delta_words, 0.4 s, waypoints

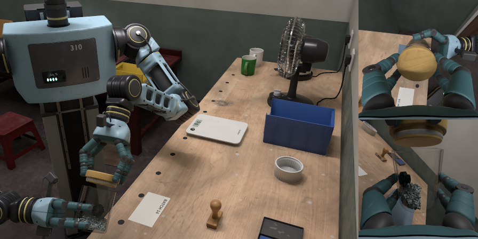R -196 583 584, 99 -1 -14, -11 -70 -70, 71, tips 19 -43 130, 19 43 131, -19 44 131, -19 -43 131. L -177 515 650, -19 71 -67, -96 0 27, 63, tips 19 37 130, 19 -42 131, -19 -42 131, -19 37 131. Camera 1527, 0 49 87, 100 -1 0

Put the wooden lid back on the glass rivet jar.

R up 1 close 15t500542488i500441475m500441475r500558475 L left 4 down 11 near 11 tipaway 0 close 15t499464488i501557476m501557475r501447474
